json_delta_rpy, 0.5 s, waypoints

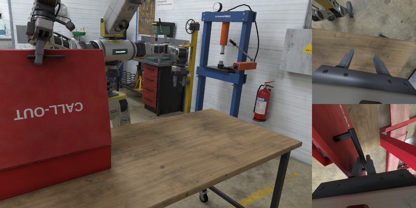R 418 -639 455, 17 -29 -94, 92 -29 26, 14. L 305 357 225, 0 0 -100, 36 93 0, 59. Base. Camera 1229 -1036 573, -60 75 -28, 77 64 5

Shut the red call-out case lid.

{"right": {"position": {"x": 60.3, "y": 36.9, "z": 0.0}, "rotation": {"roll": -0.1, "pitch": 0.1, "yaw": 5.7}}, "left": {"position": {"x": 1.2, "y": -0.1, "z": 0.0}, "rotation": {"roll": 0.0, "pitch": 0.0, "yaw": 0.3}}, "base": {"forward": 0.0, "left": 0.0, "turn_left": -5.3}}
